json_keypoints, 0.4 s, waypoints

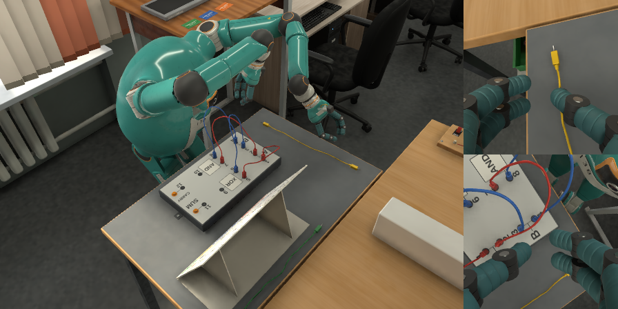R 335 -52 262, -29 -6 -95, -65 74 15, 16, tips 0 -17 145, 12 16 146, -12 17 146. L 661 51 115, 68 -3 -73, -37 -88 -31, 17, tips 0 17 145, 12 -17 147, -12 -17 146. Base. Camera 823 -1053 1109, -34 62 -71, 90 43 -5
{"right": {"points": [370.0, -44.9, 376.9, 346.7, -65.7, 259.6, 323.0, -38.7, 265.1], "thumb": [0.0, -17.1, 145.3], "index": [11.5, 15.8, 146.5], "middle": [-11.5, 16.7, 146.3]}, "left": {"points": [579.1, 54.0, 202.7, 653.8, 34.5, 109.0, 667.4, 67.0, 120.4], "thumb": [0.0, 17.5, 145.0], "index": [11.5, -16.8, 146.7], "middle": [-11.5, -16.7, 146.4]}, "base": [0.0, 0.0, 0.000]}

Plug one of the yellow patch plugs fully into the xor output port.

{"right": {"points": [366.1, -56.9, 372.8, 329.8, -75.0, 258.5, 311.7, -44.3, 265.1], "thumb": [0.0, -17.0, 145.2], "index": [11.5, 15.4, 146.4], "middle": [-11.5, 16.9, 146.3]}, "left": {"points": [602.5, 52.9, 124.7, 687.3, 19.0, 44.7, 703.7, 49.5, 57.7], "index": [11.5, -16.9, 146.5], "middle": [-11.5, -17.2, 146.1]}, "base": [-0.2, -0.2, 0.000]}
